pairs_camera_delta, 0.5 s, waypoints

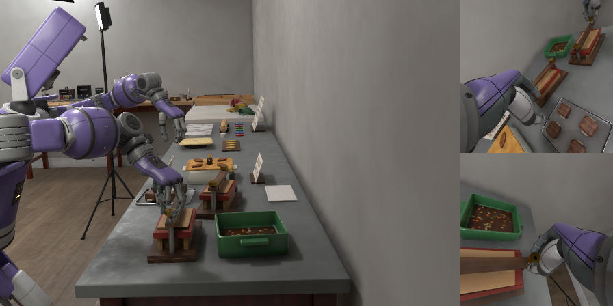R -144 138 1124, 6 97 22, 87 6 -50, 20, tips 16 27 125, 24 62 126, 7 62 125, -10 43 56. L -203 -51 1624, 3 98 19, -85 -8 52, 36, tips 15 -21 124, 24 -72 126, 6 -72 126, -10 -40 66. Base. Camera 490, -3 -98 -20

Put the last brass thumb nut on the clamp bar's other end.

R: position x=+0 y=+10 z=+2 rotation rx=-0.5 ry=+0.0 rz=+0.1 grip=-14 thumb thumb_x=+0 thumb_y=+12 thumb_z=-3 index index_x=-1 index_y=-5 index_z=-1 middle middle_x=+0 middle_y=-4 middle_z=-1 ring ring_x=+0 ring_y=-1 ring_z=+0 | L: position x=+0 y=+0 z=+0 grip=+1 thumb thumb_x=+0 thumb_y=+0 thumb_z=+0 index index_x=+0 index_y=+0 index_z=+0 middle middle_x=+0 middle_y=+0 middle_z=+0 ring ring_x=+0 ring_y=+0 ring_z=+0 | base forward=+1 left=+0 turn_left=+0.0
